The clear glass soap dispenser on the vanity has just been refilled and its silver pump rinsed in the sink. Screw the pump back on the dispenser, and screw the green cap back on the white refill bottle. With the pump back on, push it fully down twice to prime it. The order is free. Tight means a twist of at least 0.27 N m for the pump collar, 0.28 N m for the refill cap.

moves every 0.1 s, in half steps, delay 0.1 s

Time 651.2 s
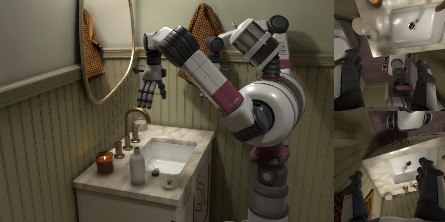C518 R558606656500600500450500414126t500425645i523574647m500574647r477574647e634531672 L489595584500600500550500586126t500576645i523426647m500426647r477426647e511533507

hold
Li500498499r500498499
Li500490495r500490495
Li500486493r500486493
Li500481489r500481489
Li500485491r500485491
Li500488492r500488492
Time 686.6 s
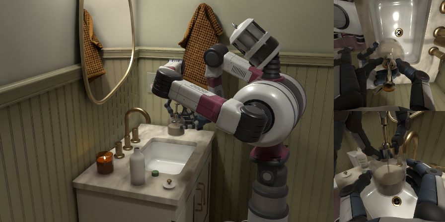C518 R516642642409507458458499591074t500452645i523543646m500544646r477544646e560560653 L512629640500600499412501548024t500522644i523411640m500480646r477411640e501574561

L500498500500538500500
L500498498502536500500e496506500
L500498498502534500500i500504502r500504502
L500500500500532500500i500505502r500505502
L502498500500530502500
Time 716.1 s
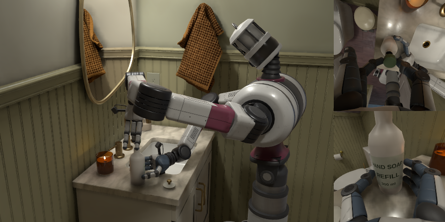C518 R473668565424507436436500577063t500459645i523539647m500539647r477539646e557623657 L471630564500600500518500598024t500523644i523416643m500481646r477416643e491570487

Rt500505500i500495500m500495500r500495500
Rt500499500i500495500m500495500r500501500
Rt500503500i500499500m500499500r500499500
Rt500510499i500497500m500497500r500496500
Rt500517497i500494499m500494499r500492499
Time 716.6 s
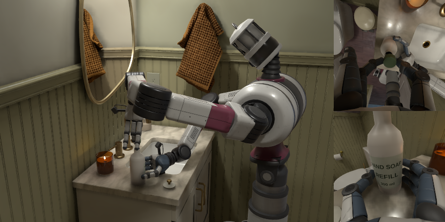C518 R473668565424507436436500577058t500460645i523535647m500536647r477537647e557623657 L471630564500600500518500598024t500523644i523416643m500481646r477416643e491570487

Rt500518497i500492499m500492499r500491499
Rt500518496i500490498m500490498r500490498
hold
hold
Ri500491499 L500502500
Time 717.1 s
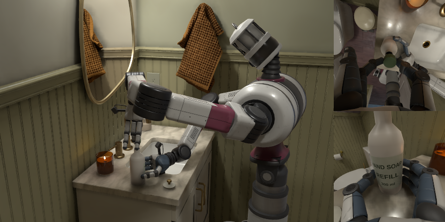C518 R473668565424507436436500577055t500462645i523535646m500535646r477535646e557623657 L471630564500600500518500598024t500523644i523416643m500481646r477416643e491570487

L500504498
L500508498
L500510498
L500512498
L498512498
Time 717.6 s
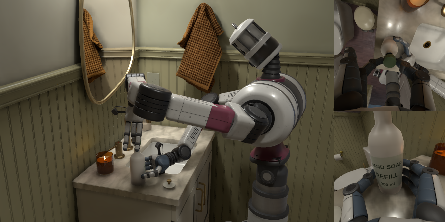C518 R473668565424507436436500577055t500462645i523535646m500535646r477535646e557623657 L471632564500600500518500598024t500523644i523416643m500481646r477416643e491570487

L498512498e496512500
L500512500
L500512500
L500512500
L500512498
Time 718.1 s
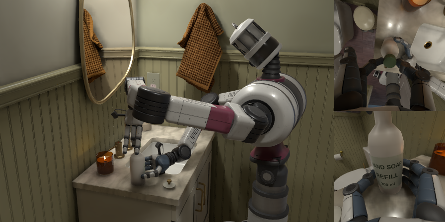C518 R473668565424507436436500577055t500462645i523535646m500535646r477535646e558622657 L471635563500600500518500598024t500523644i523416643m500481646r477416643e490572486

L500512498
L500512500
L500512500
L500510500
L500508500
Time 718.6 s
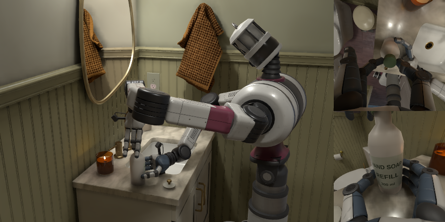C518 R473668565424507436436500577055t500462645i523535646m500535646r477535646e557622657 L471638563500600500518500598024t500523644i523416643m500481646r477416643e490573486

hold
hold
hold
L498504500500524500500
L498504500500552500500
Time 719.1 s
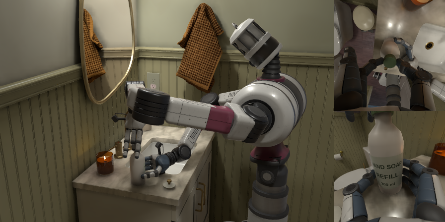C518 R473668565424507436436500577055t500463645i523535647m500535646r477535646e558622657 L471638563500600500519500598024t500523644i523416643m500481646r477416643e490573486

L498504500498580498500e496510500
L498504500498600498500
L498504502500610500500e498514500
L500504502502612500500
L500504500500614500500e498514496
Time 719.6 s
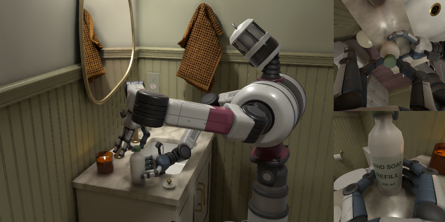C518 R473668565424507436436501577055t500462645i523535647m500535646r477535646e557623657 L471639564500600500584500554024t500523644i523416643m500481646r477415643e489575487

L500504502500614500500
L500504502500612498500
L500504502500612498500e496512504
L500504502500612500500
L500504502500612500500
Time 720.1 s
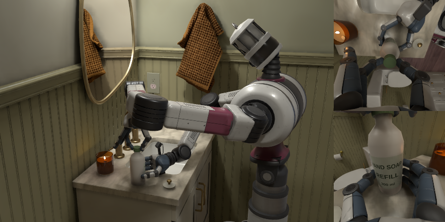C518 R473668565424507436436500577055t500462645i523535647m500535646r477535646e557623657 L471639564500600500590500457024t500523644i523415643m500481646r477415643e489578487

L502504500500612500500e498510500
L502504500500614498500
L502504500500614498500e498512498
L502504500500612500500
L502504500500612500500e498510500
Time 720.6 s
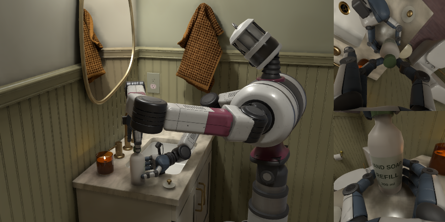C518 R473668565424507436436500577055t500462645i523535647m500535646r477535646e557623657 L471639564500600500501500400024t500523644i523415643m500481646r477415643e488580486

L502504500498612500500
L502504500498612500500e498512498
L502504500500614500500
L500504498500614498500
L500504498500612498500e498508502
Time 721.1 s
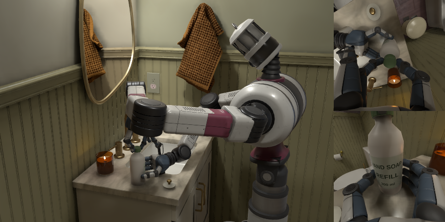C518 R473668565423507436436500577055t500462645i523534647m500535646r477535646e557623657 L472639564500600500422500438024t500523644i523415643m500481646r477415643e488582486

L500504498498612500500
L500504498500612500500e498512500
L500504498500614500500
L500504498500614500500
L500504498500612500500e500508496
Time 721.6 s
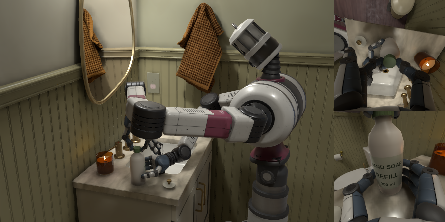C518 R473668565423507436436500577055t500462645i523535647m500535646r477535646e557623657 L472639564500600500406500533024t500523644i523415643m500481646r477415643e488583486

L500504498500608500500
L498504498500592500500
L498502498500570500500t500489496i500497498m500516495r500497498e500506498
L500502498500540500500t500496499i500499499m500506499r500499499
L500504500500516500500t500501500i500499500m500499500r500499500
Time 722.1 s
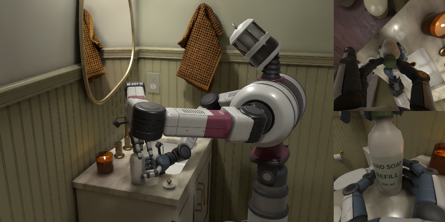C518 R473668565423507436436500577055t500462645i523534647m500535646r477535646e557623657 L471639563500600500457500591024t500523644i523416643m500481647r477415643e488585486

L500504500t500502500m500498500
Lt500503500i500498499m500497500r500498499
Lt500504500m500496500
Lt500505500i500491494m500494500r500491494
Lt500503500i500489492r500489492
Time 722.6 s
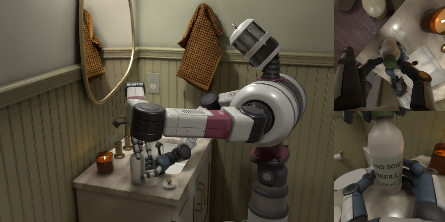C518 R473668565424507436436500577055t500462645i523535647m500535646r477535646e558623657 L471640563500600500461500592033t500527645i523414642m500477647r477414642e488585486

Lt500501500i500492494r500492494
Li500490492r500490492
L500500500500496500500
L500500500500478500500
L500498500500456500500i500494494r500494494
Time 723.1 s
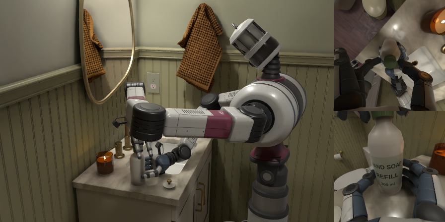C518 R473668565424507436436500577055t500462645i523535647m500535646r477535646e558623657 L471640563500600500458500591038t500529645i523402634m500473647r477402634e488585486

L500498502500430500500i500496496r500496496e500498500
L500498502500412500500i500496496r500496496
L500500500500404500500i500498498r500498498
L500498500500404500500e500496502
L502498502500418500500
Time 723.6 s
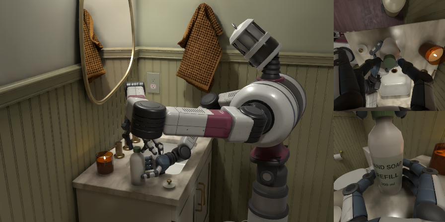C518 R473668565424507436436500577055t500462645i523535647m500535646r477535646e557623657 L471640563500600500409500541038t500529645i523402633m500473647r477402633e488583486

L500500502500440500500i500495496r500498498
L500500500500466500500r500495496
Li500496496
L500500500i500497497r500494494
Li500497497r500497497
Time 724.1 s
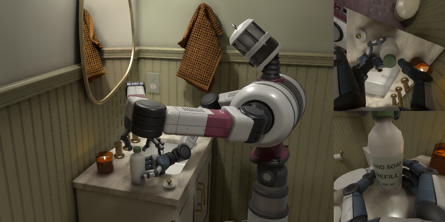C518 R473668565424507436436500577055t500462645i523535647m500535646r477535646e557623657 L471639564500600500400500505038t500529645i523401632m500473647r477400631e488583486

Lr500497497
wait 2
Lt500496500i500497498m500505500r500497498
hold
Lt500496500m500505500
L498500500t500496500m500505500
Lt500496500m500505500
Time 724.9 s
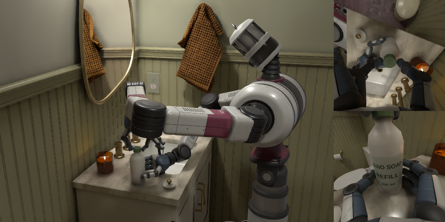C518 R473668565424507436436500577055t500462645i523535647m500535646r477535646e557623657 L471639564500600500400500505030t500525645i523398630m500478647r477398629e488583486

Lt500496501m500501500
Lt500495499i500501500m500510497r500501501
Lt500483493i500505504m500528487r500505504
Lt500473486i500506505m500543474r500506505
Lt500470484i500506505m500545470r500506505
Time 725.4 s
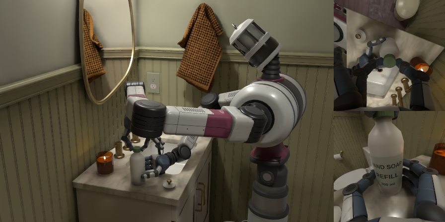C518 R473668565424507436436500577055t500462645i523535647m500535646r477535646e557623657 L471639564500600500400500505023t500522644i523401632m500481646r477401632e488583486

Lt500469485i500506505m500546471r500506505
Lt500470485i500507505r500506505
L500498500500508500500i500507504r500507505
L500498500500522500500i500507504r500507504
L500498500500532502500i500507504r500504502e498506504
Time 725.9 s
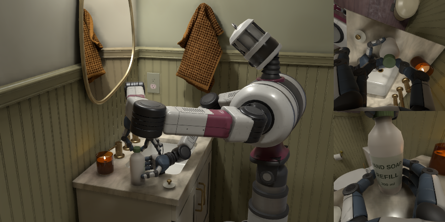C518 R473668565423507436436500577055t500462645i523535647m500535646r477535646e557623657 L471640564501600500400501509022t500521644i523411639m500481646r477410639e488583486

L500498500500534502500i500507504r500505503
L502498500500532500500i500506503r500507504
L502498500500532500500i500506503
L500498500500530500500
L500498500500530500500
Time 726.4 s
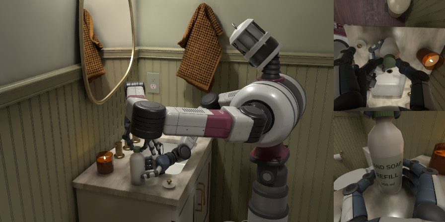C518 R473668565423507436436500577055t500462645i523534647m500535646r477535646e557623657 L471640564500600500407500538022t500521644i523420644m500481646r477418644e488584486

L500498500500528500500
L500498500500528502500
L500498500500526502500
L500498500500526500500e498508502
L500498500500524500500
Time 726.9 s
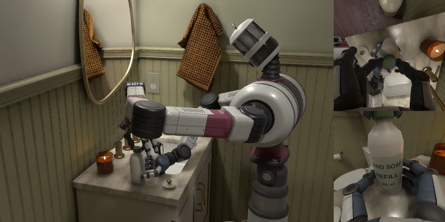C518 R473668565423507436436500577055t500462645i523534647m500535646r477535646e557623657 L471640564500600500419500559023t500521644i523421644m500481646r477419644e488583486

L500500500500522500500
L502498500500520500500
L502498500500514500500
L500500500500510500500
L500500500500508500500
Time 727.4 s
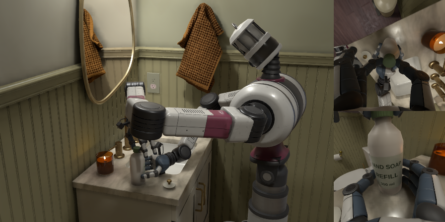C518 R473668565423507437436500577055t500462645i523534646m500535646r477535646e557623657 L471640564500600499430501571023t500521644i523421644m500481646r477419644e487584486

L500500500500508500500
L500500500500508500500
L500498500500508500500
L500498500500508500500
L500500500500508502500
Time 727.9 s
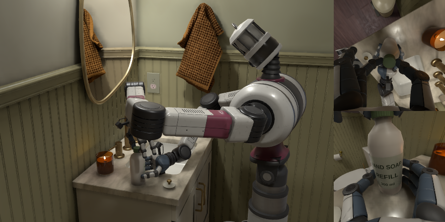C518 R473668565423507436436500577055t500462645i523534646m500535646r477535646e557623657 L471640564501600499435501576023t500521644i523421644m500481646r477419644e487584487

L500500500502506502500
L500498500502506500500
L500498500500508500500
L500500500500510500500
L502498500500512500500
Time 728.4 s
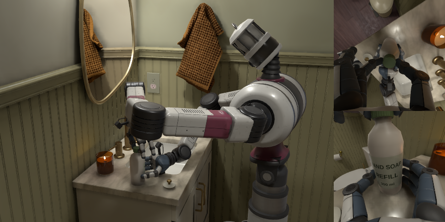C518 R472668565423507437436500577055t500462645i523534646m500535646r477535646e557623657 L471640564500600500439500579022t500521644i523421644m500481646r477419644e487584486

L502498500500512500500
hold
R500500500500500500500 L500500500500498500500
Rr500492500 L500500500500496500500
hold
